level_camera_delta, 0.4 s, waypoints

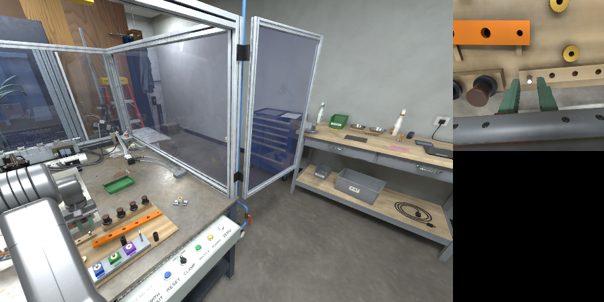R -620 634 546, 0 100 -1, -67 0 -74, 25. Base. Camera 707, 0 42 91, 100 0 0

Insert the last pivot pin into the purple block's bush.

R494505504500500501500 B500500500
